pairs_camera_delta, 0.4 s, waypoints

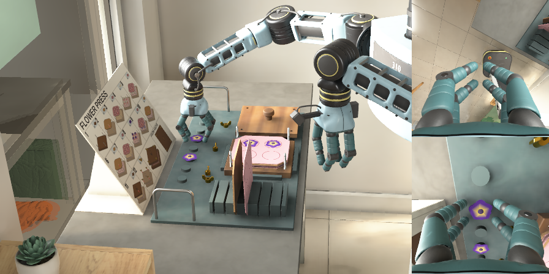R -29 -5 2143, 5 88 47, 98 3 -17, 43, tips 18 -30 131, 19 30 131, -19 30 131, -19 -30 131. L 259 48 1402, 5 88 47, -27 -44 86, 8, tips 19 12 131, 19 -12 131, -19 -12 131, -19 12 131. Base. Camera 1028, -5 -88 -47

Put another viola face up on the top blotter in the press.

R: position x=+0 y=+1 z=+1 rotation rx=+0.1 ry=-0.1 rz=+0.1 grip=-10 thumb thumb_x=+0 thumb_y=+5 thumb_z=+0 index index_x=+0 index_y=-5 index_z=+0 middle middle_x=+0 middle_y=-4 middle_z=+0 ring ring_x=+0 ring_y=+5 ring_z=+0 | L: position x=+0 y=+0 z=+0 thumb thumb_x=+0 thumb_y=+0 thumb_z=+0 index index_x=+0 index_y=+0 index_z=+0 middle middle_x=+0 middle_y=+0 middle_z=+1 ring ring_x=+0 ring_y=+0 ring_z=+0 | base forward=+0 left=+0 turn_left=+0.0
